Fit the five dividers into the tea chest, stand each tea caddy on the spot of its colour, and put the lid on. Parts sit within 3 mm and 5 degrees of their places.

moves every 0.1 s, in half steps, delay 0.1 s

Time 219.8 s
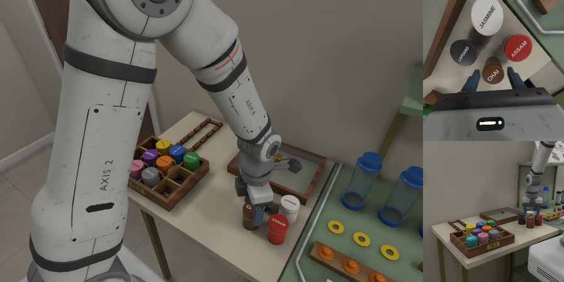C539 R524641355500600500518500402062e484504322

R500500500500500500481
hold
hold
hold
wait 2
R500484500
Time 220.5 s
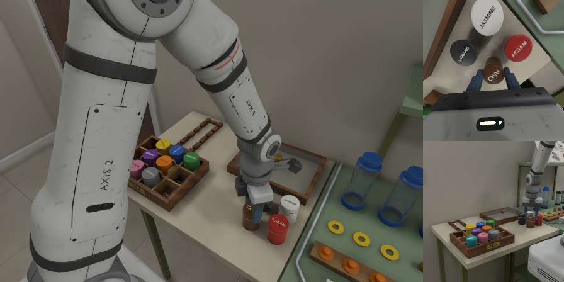C539 R524641355500600500518500402047e484504322

R500458500
R498430500
R498408500
R480412508
R451436521
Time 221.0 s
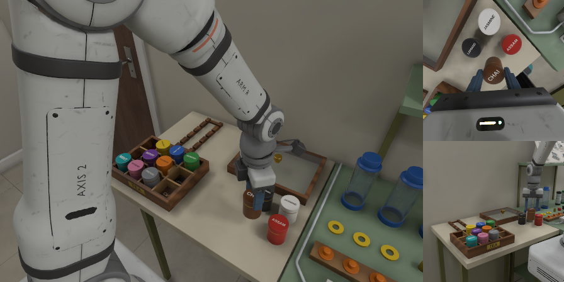C539 R523625355501600500518500402047e475500315

R424464532500500502500
R409486537
R405496538
R403500537
R404500540
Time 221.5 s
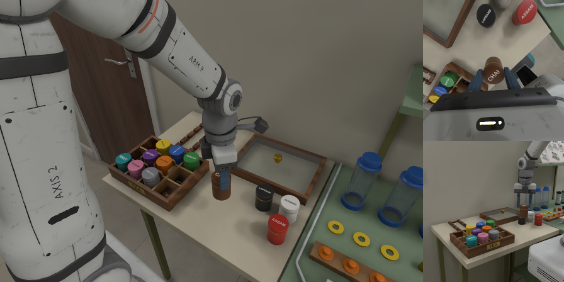C539 R502618364500600500518499402047e462496309

R404502540
R404502540
R403502537
R407502536
R413504536
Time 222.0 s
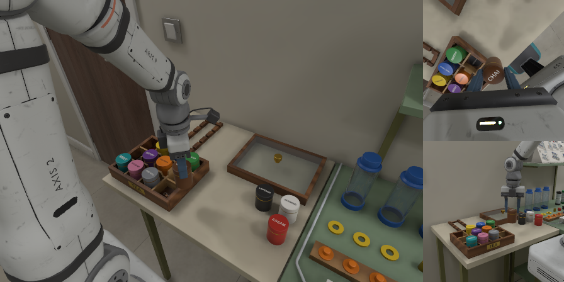C539 R477618374500600500518500402047e456496309

R431510529
R456520518
R480520510
R493512505500500500500
hold
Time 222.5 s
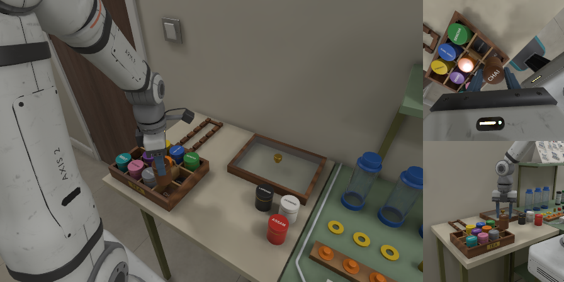C539 R464622380500600500518500402047e454497315

hold
hold
hold
R502512498
R502526498
R502542498
